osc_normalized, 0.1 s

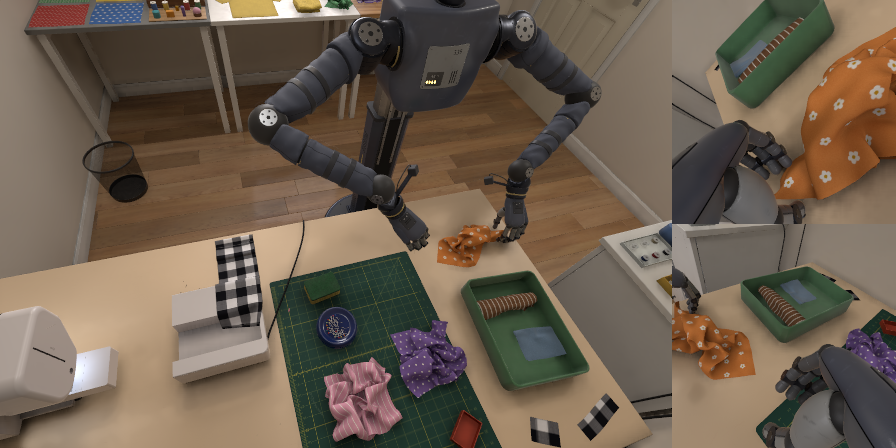R 429 -141 892, -25 33 -91, 88 47 -7, 34, tips 15 22 124, 21 72 126, 4 71 126, -12 72 122, -28 74 109. L 430 223 769, 0 0 -100, -97 24 0, 38, tips 15 -20 125, 21 -73 126, 4 -73 125, -12 -74 122, -28 -76 109. Base. Camera 874 -573 1677, -54 23 -81, 28 96 8

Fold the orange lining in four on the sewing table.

[0.000, 0.000, 0.000, 0.000, 0.000, 0.000, 0.29, 0.000, 0.000, 0.000, 0.000, 0.000, 0.000, 0.000, 0.000, 0.000, 0.000, 0.000, 0.000, 0.000, 0.000, 0.000, 0.000, 0.000, 0.000, 0.000, 0.000, 0.000, 0.32, -0.001, -0.033, 0.000, 0.000, 0.032, 0.000, 0.000, 0.025, 0.000, 0.000, 0.035, 0.000, 0.000, 0.026, 0.000, 0.000, 0.000, 0.000]
